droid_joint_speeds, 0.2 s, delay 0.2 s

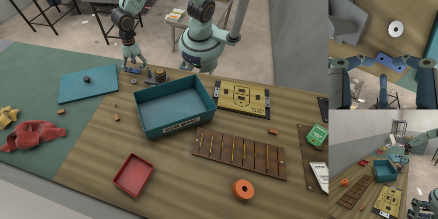R joints 17 16 103 4 50 54, 436 -132 37, 0 0 -100, 30 -95 0, 45, tips 0 -30 133, 27 15 133, -26 15 133. Torso joints 167. Base. Camera 872 392 619, -42 -34 -84, -56 83 -6

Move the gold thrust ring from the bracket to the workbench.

[-0.34, -0.25, -0.03, -0.06, 0.28, -0.01, 0.70, 0.000, -0.021, 0.007, 0.000, 0.000, 0.000, 0.000, 0.000, 0.000, 0.000, 0.000, 0.000, 0.00]
